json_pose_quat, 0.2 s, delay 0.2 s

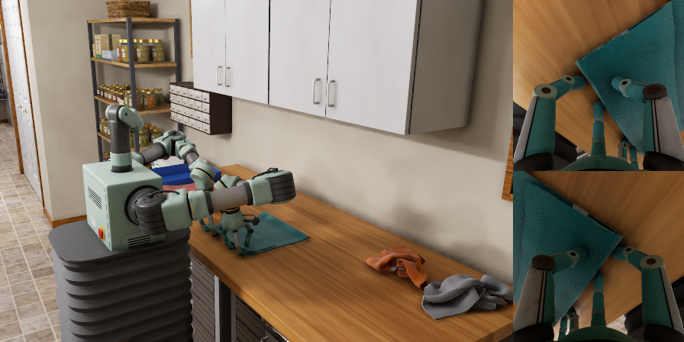R 404 -80 18, 19 0 -98, -98 0 -19, 46, tips 0 -30 147, 27 15 146, -27 15 146. L 404 110 18, 18 0 -98, 98 0 18, 46, tips 0 31 146, 27 -15 146, -26 -15 146. Base. Camera -418 -1452 765, 53 80 -28, 84 -55 1
{"right": {"position": [0.404, -0.080, 0.018], "rotation": [0.068, -0.704, 0.704, -0.068], "gripper": 0.046, "thumb": [0.000, -0.030, 0.147], "index": [0.027, 0.015, 0.146], "middle": [-0.027, 0.015, 0.146]}, "left": {"position": [0.404, 0.110, 0.018], "rotation": [0.064, 0.703, 0.706, 0.065], "gripper": 0.046, "thumb": [0.000, 0.031, 0.146], "index": [0.027, -0.015, 0.146], "middle": [-0.026, -0.015, 0.146]}, "base": [0.000, 0.000, 0.000]}

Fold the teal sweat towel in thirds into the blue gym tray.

{"right": {"position": [0.411, -0.080, 0.017], "rotation": [0.083, -0.702, 0.702, -0.086], "gripper": 0.033, "thumb": [0.000, -0.023, 0.147], "index": [0.022, 0.013, 0.146], "middle": [-0.022, 0.013, 0.146]}, "left": {"position": [0.411, 0.111, 0.017], "rotation": [0.082, 0.701, 0.703, 0.085], "gripper": 0.034, "thumb": [0.000, 0.025, 0.146], "index": [0.022, -0.013, 0.146], "middle": [-0.021, -0.013, 0.146]}}
